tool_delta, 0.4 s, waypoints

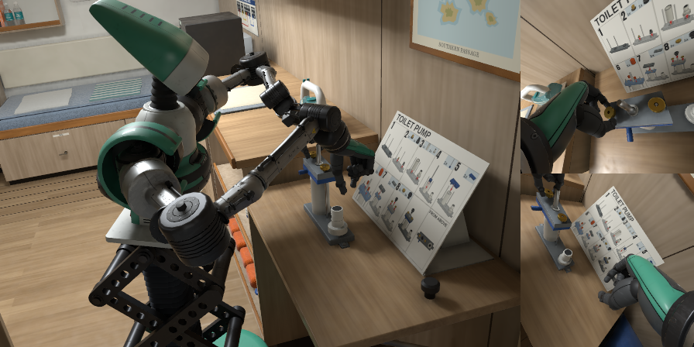R 148 507 981, 0 100 -1, 72 1 70, 10, tips 15 29 124, 15 65 125, 7 43 74, -10 40 66, -22 39 59. L 98 560 1309, 0 100 -1, -83 0 -56, 13, tips 15 -28 124, 16 -67 125, 7 -45 69, -10 -41 62, -21 -41 56. Base. Camera 1550, -4 42 91, 100 10 0

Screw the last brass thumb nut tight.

R500500500500500500499t500500500i499500500m500500500r500500500l500500500 L500500500500500500487t498487498i503513497m500500499r500500500l500500500 B500500500
